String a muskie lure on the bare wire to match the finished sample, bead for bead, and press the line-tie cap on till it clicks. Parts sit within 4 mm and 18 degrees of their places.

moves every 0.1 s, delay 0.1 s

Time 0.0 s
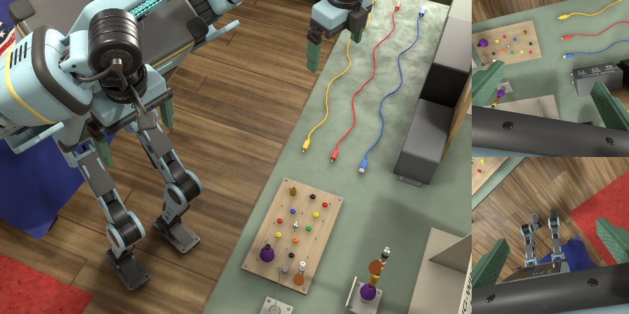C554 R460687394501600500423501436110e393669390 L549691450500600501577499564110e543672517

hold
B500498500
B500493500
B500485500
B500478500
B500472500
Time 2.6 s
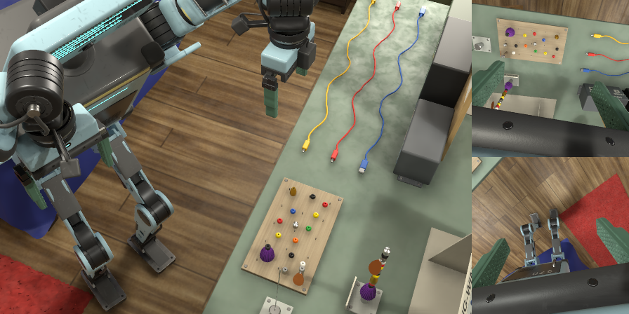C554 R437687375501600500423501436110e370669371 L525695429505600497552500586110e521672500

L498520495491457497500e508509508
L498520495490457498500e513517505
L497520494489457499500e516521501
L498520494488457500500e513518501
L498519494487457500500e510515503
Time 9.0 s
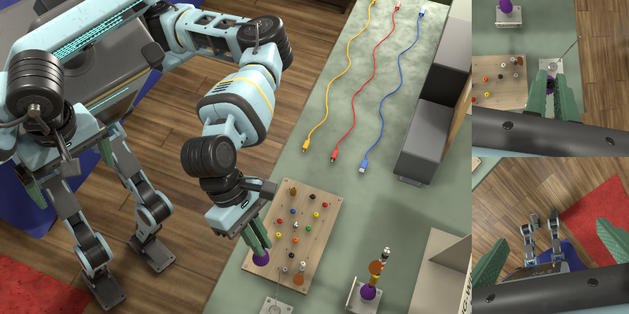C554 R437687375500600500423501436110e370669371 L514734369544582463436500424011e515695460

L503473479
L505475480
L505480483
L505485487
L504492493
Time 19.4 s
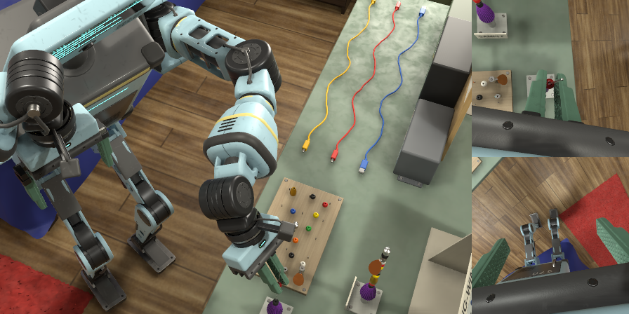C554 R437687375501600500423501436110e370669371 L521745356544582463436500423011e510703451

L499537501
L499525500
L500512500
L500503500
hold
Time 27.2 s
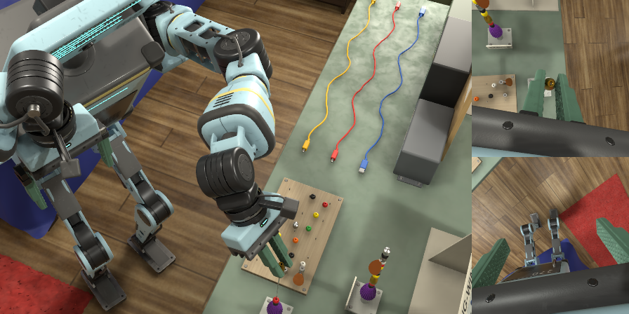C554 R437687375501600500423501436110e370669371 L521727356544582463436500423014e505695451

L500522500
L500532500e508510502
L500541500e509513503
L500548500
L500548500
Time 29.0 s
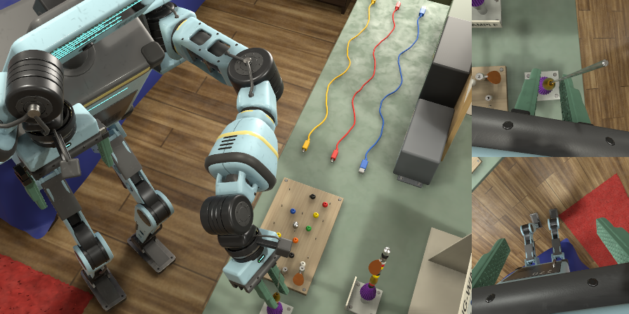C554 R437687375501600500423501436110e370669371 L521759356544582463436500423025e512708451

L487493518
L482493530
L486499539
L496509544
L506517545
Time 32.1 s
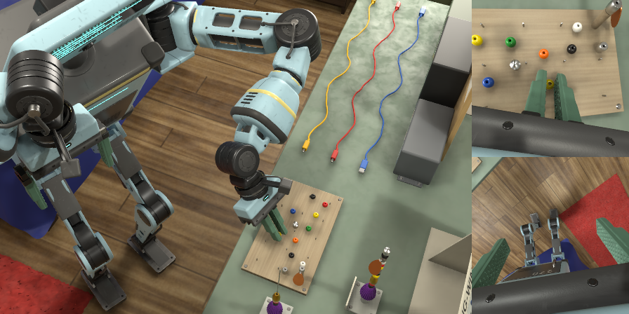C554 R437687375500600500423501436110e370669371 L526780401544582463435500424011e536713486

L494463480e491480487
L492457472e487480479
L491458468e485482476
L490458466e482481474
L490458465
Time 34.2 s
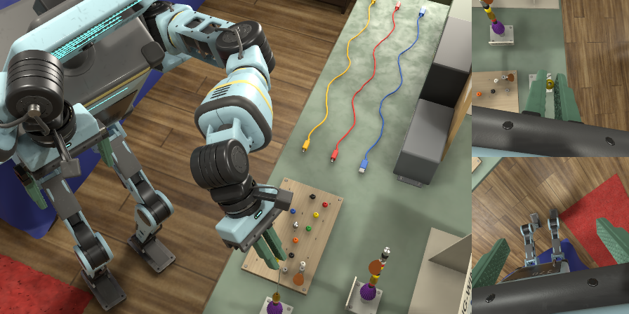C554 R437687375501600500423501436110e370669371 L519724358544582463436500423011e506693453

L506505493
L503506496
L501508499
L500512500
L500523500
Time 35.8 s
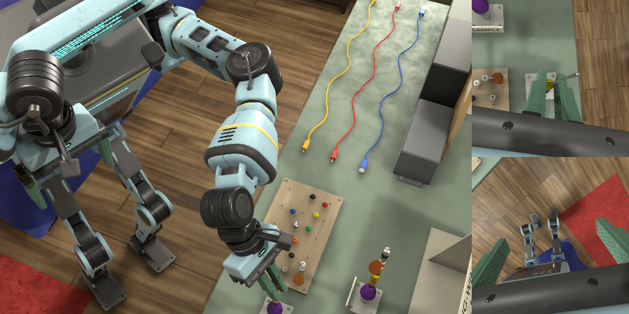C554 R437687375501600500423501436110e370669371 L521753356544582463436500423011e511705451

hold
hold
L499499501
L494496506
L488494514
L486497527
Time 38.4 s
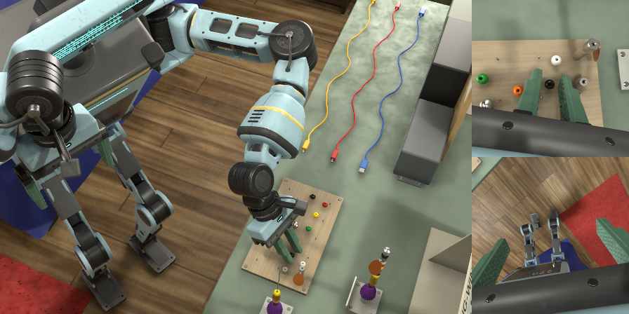C554 R437687375501600500423501436110e370669371 L532781389544582463436500423022e533714478

L500500500500500500486
hold
hold
hold
L500499500
L499492499500500500496
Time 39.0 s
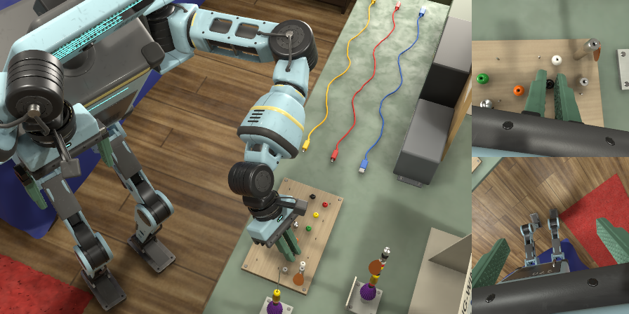C554 R437687375501600500423501436110e370669371 L532781389544582463436500423012e533714478

L498482497e497487499
L494469491
L490461484
L486458479
L485456477
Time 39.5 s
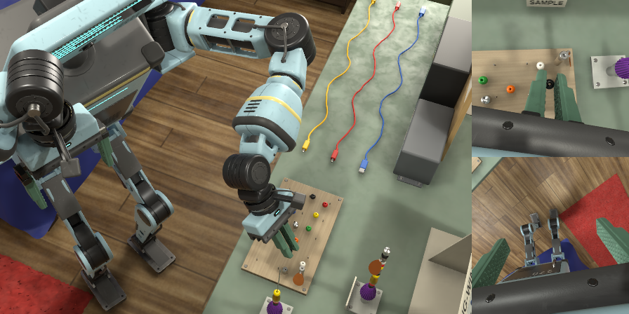C554 R437687375501600500423501436110e370669371 L529767384544582463436500423012e531707476

L484457477
L484457476e480479480
L485457475
L486458476
L489464478
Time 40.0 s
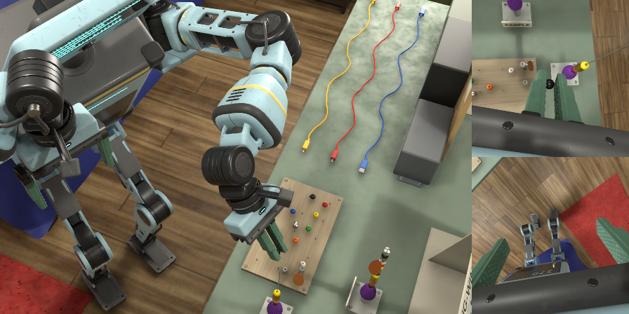C554 R437687375501600500423501436110e370669371 L521744371544582463436500423012e521697466

L493468479
L497471480
L500475482
L502479484
L503485487
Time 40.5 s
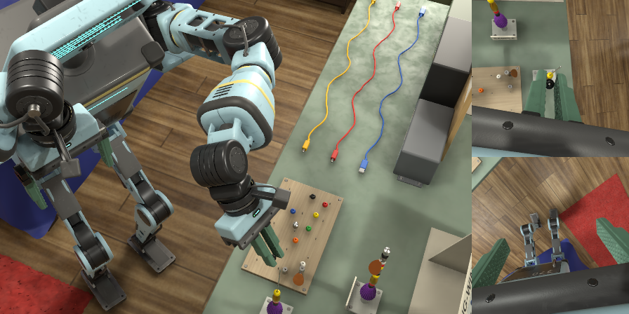C554 R437687375500600500423501436110e370669371 L518729361543582464436500423012e510692456

L503491493
hold
hold
hold
hold
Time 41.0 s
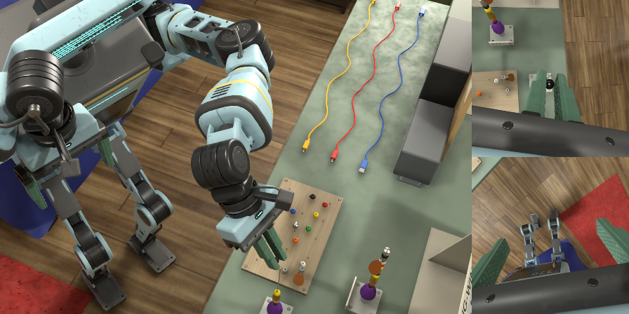C554 R437687375501600500423501436110e370669371 L519724358544582463436500423012e506692453

hold
L503501496
L507502493
L506505493500500499500
L503506496
L501508499
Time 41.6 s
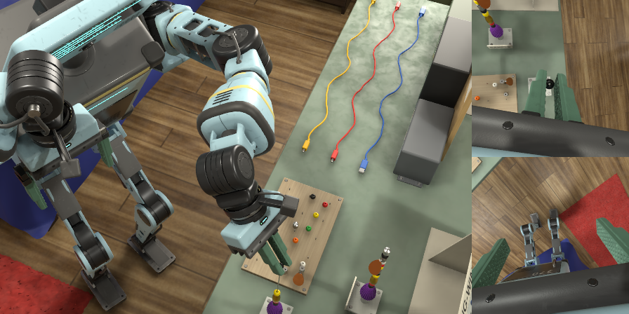C554 R437687375501600500423501436110e370669371 L521726356544582463436500423012e505693451

L500510500
L500519500
L500529500
L500539500
L500543500
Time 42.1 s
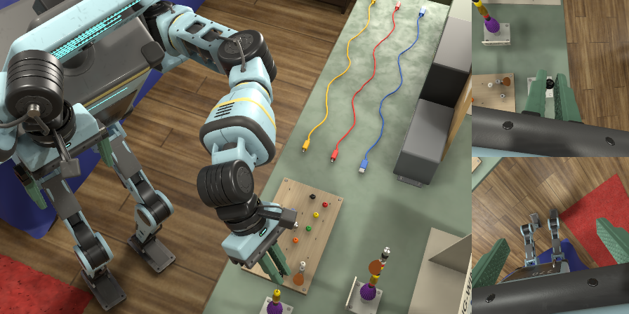C554 R437687375501600500423501436110e370669371 L521736356544582463436500423012e507697451

L500537500
L499525501
L499511500
hold
L500500500
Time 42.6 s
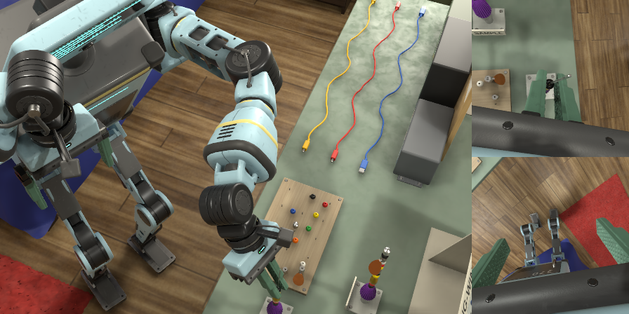C554 R437687375501600500423501436110e370669371 L521750356544582463436500423012e511704451

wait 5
L501500500
hold
hold
hold
L500500501500500500511
hold
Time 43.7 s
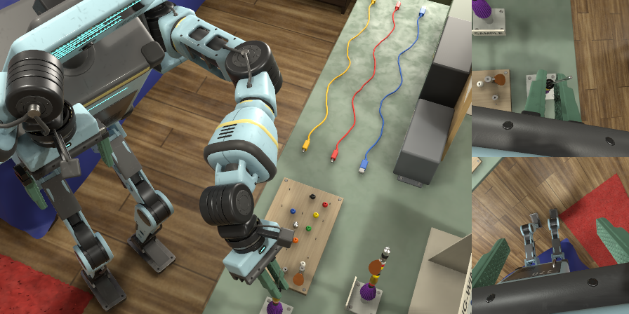C554 R437687375501600500423501436110e370669371 L521750356544582463436500423012e511704451

hold
hold
L497498502
L491495507e501491504
L486496517e507487512
L485500528
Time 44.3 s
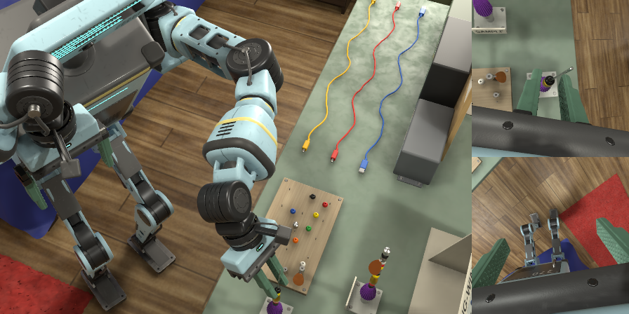C554 R437687375500600500423501436110e370669371 L519749357544582463436500423023e511702452

L492511532500500501500
L505525530
L516537527
L521541524
L520538520
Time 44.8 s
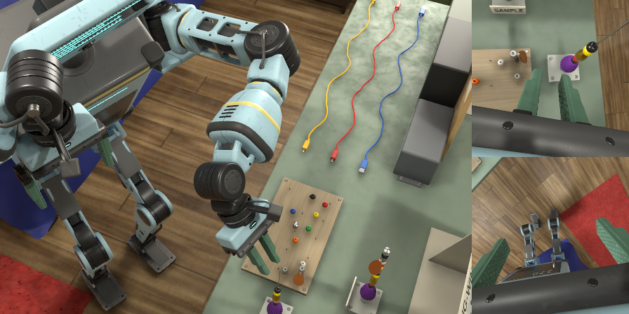C554 R437687375501600500423501436110e370669371 L518756371544582463436500423023e522702464

L517533516
L513527511e508511508
L510521505e504507504
L506514502
L503507501
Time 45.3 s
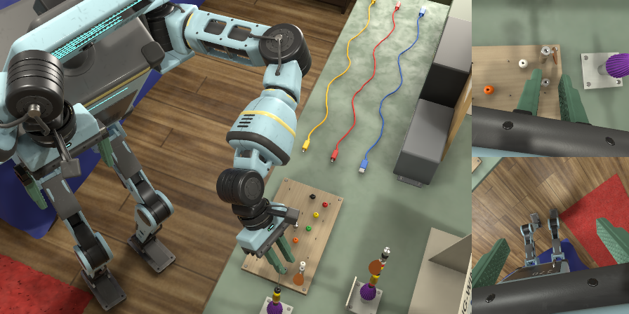C554 R437687375501600500423501436110e370669371 L527775380544582463436500423023e528710470

L501501500
hold
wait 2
L500505500
L500510500
L500511500
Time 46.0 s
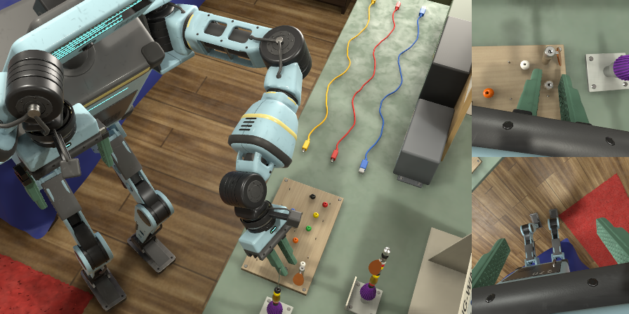C554 R437687375501600500423501436110e370669371 L528777380544582463436500423023e528711470

L500509500
L500505500
hold
hold
L500500500500501500486
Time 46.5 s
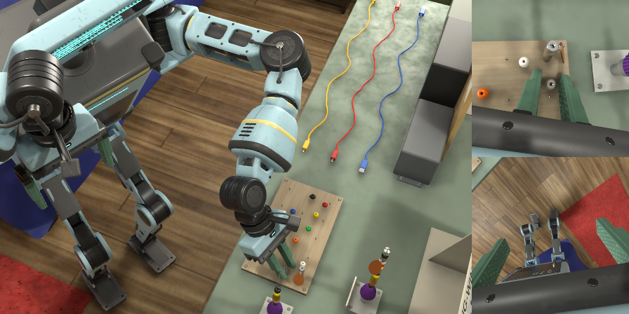C554 R437687375501600500423501436110e370669371 L528781380544582463436500423023e528713469

hold
hold
L500500500500500500496
L500495499
L499486499500500500496
L496472496
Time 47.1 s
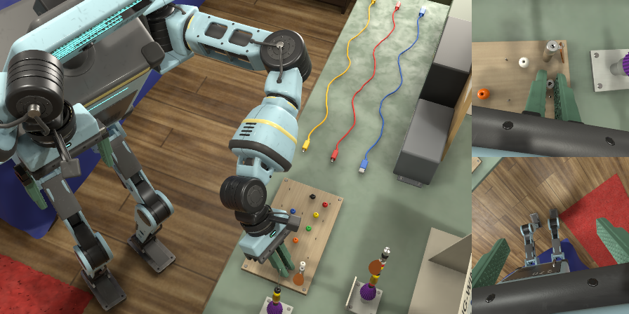C554 R437687375500600500423501436110e370669371 L528780380544582463435500424011e529713469

L492459491
L489451486e488476491
L488449484e484473488
L486449483
L486450483500499500500
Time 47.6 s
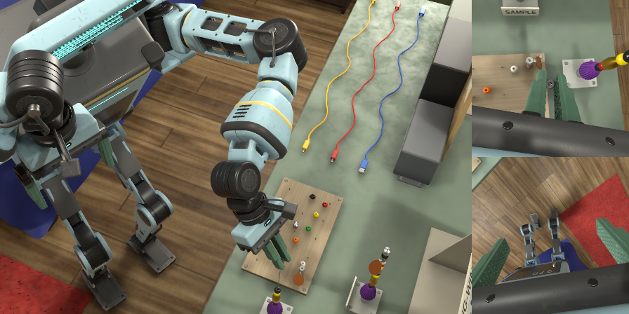C554 R437687375500600500423501436110e370669371 L524759374544582463435500424011e524702467

L488452482
L490455482
L494460482
L498466482
L502472483
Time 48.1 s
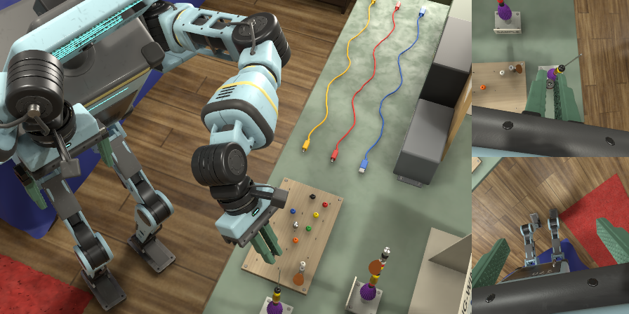C554 R437687375500600500423501436110e370669371 L518736366544582463436500423011e513693459

L503479485
L503486489
L502494495
hold
hold
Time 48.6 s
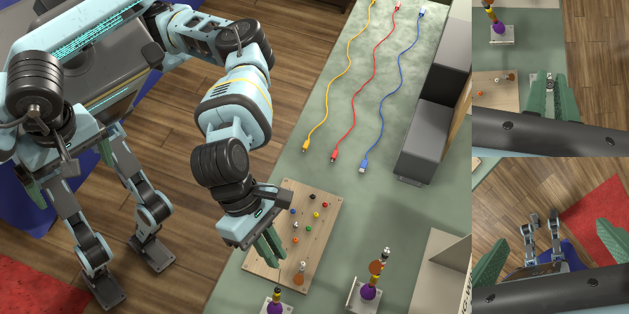C554 R437687375500600500423501436110e370669371 L519724358544582463436500423011e506691453

hold
L503501496
L506502493
L506504493
L504505495
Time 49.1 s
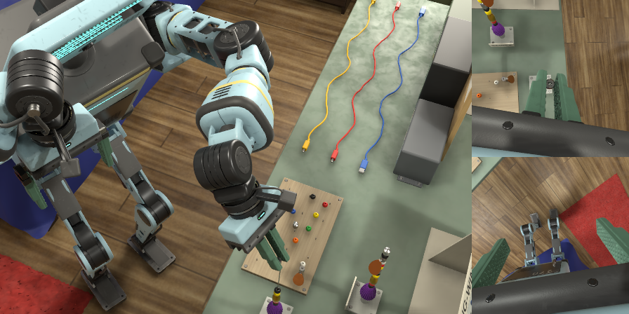C554 R437687375501600500423501436110e370669371 L520724357544582463436500423011e505692452

L502506498
L500508499
L500515500
L500523500
L500533500
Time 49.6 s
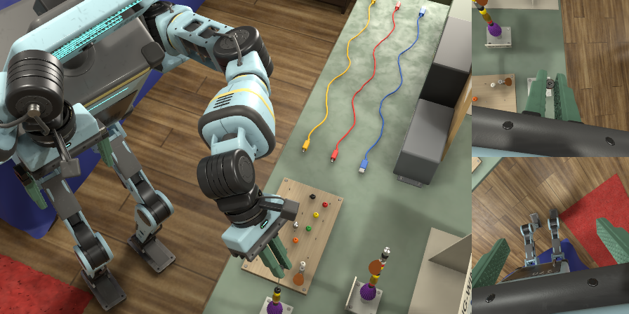C554 R437687375501600500423501436110e370669371 L521728356544582463436500423011e506695451

L500540500
L500536501
L500524500
L500511500
hold
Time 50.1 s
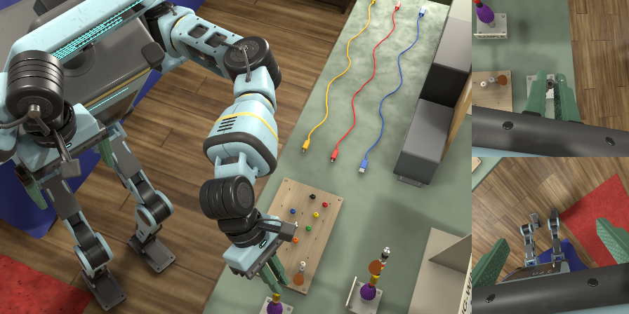C554 R437687375501600500423501436110e370669371 L521746356544582463436500423011e510702452

hold
L500499500500500500512
hold
hold
hold
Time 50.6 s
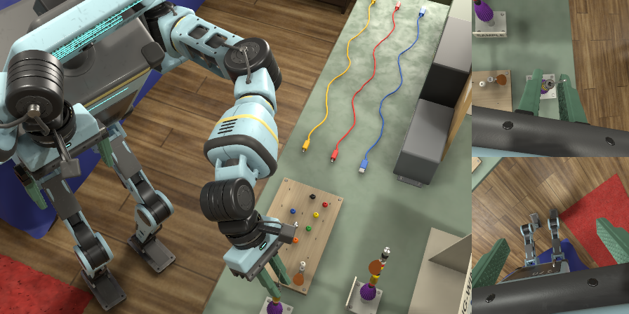C554 R437687375501600500423501436110e370669371 L521747356544582463436500423023e510702452

L499500501e499495501
L494497506
L488494514
L487493528
L491495541
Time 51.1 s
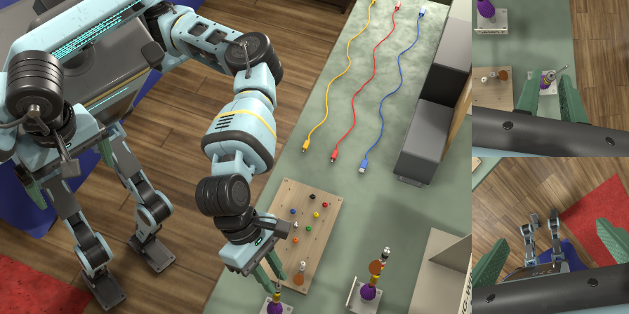C554 R437687375501600500423501436110e370669371 L519746358544582463436500423023e511699454

L505504546
L519514545
L528520542
L530521541
L531521541501500500500e522508541
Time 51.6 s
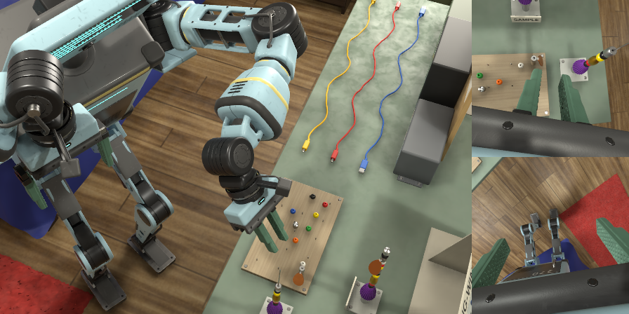C554 R437687375501600500423501436110e370669371 L523749381544582463436500423023e526697473

L531521541e519508542
L530520540e517511542
L530521539e515513542
L527523535e512514539
L522524530e508514530
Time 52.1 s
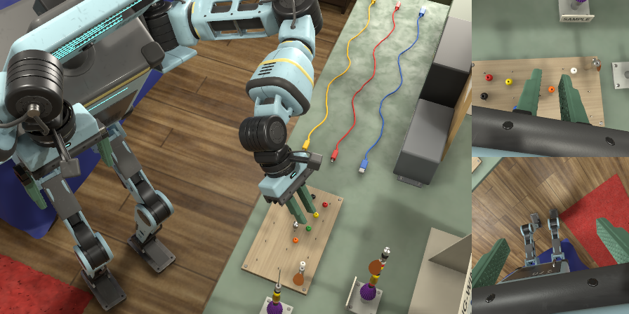C554 R437687375501600500423501436110e370669371 L540760403544582463436500423023e537703496

L516527522
L511528515
L506525509
L503521505
L501512501
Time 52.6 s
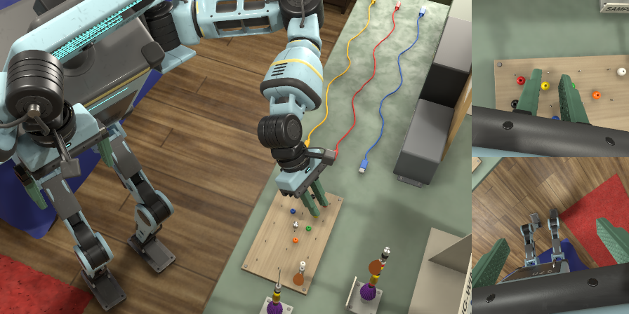C554 R437687375501600500423501436110e370669371 L548774413544582463436500423023e540711506

L501504500
hold
hold
L499504500
L499509500
L499510500
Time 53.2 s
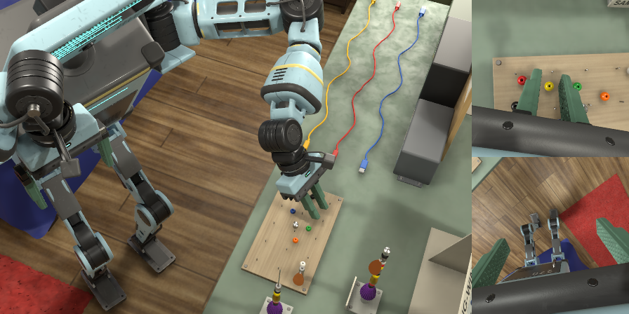C554 R437687375501600500423501436110e370669371 L549778414544582463436500423023e540713506

L500508500
hold
hold
hold
L500500500500501500486
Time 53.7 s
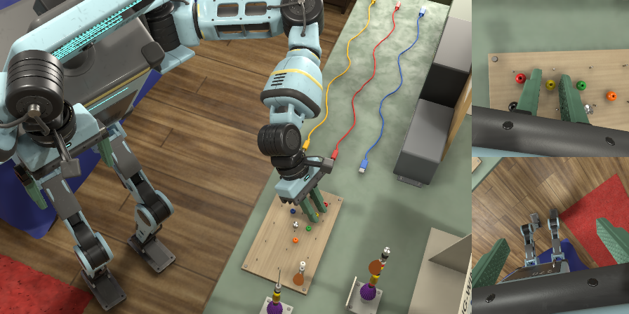C554 R437687375501600500423501436110e370669371 L548781414544582463436500423023e541714506

hold
L500500500500500500500
L500500500500500500496
hold
hold
L499495499e499494499
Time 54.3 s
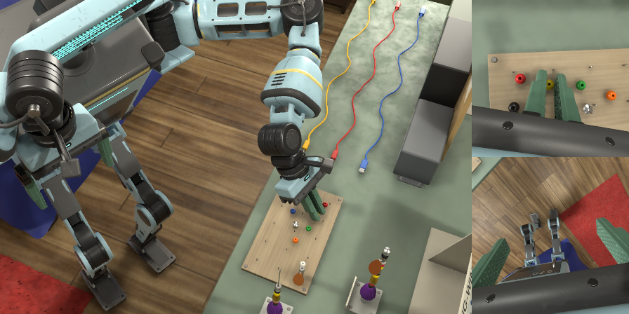C554 R437687375501600500423501436110e370669371 L548781414544582463435500424011e541714506

L499487498
L494476491
L488467480
L482462470
L479463466e489478466
